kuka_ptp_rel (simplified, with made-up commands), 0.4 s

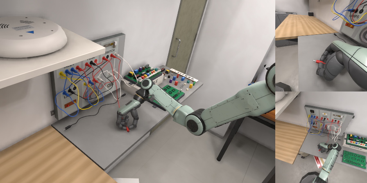R joints -24 26 69 46 -99 -49, 465 349 -2, -49 2 -87, 3 100 0, 0, tips 23 41 129, 24 67 131, 8 52 90, -13 48 80. Torso joints 732. Base. Camera -302 610 790, 78 -29 -55, -26 -96 13

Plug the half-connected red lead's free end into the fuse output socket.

PTP_REL {A1 0.22, A2 -0.10, A3 5.11, A4 0.43, A5 -3.02, A6 6.47}
GRIP(0.1)
SET_thumb({thumb_x 0.5, thumb_y 3.5, thumb_z -2.0})
SET_index({index_x 1.3, index_y -3.3, index_z -2.2})
SET_middle({middle_x 0.4, middle_y -0.3, middle_z -3.7})
SET_ring({ring_x 0.0, ring_y 0.1, ring_z -3.2})
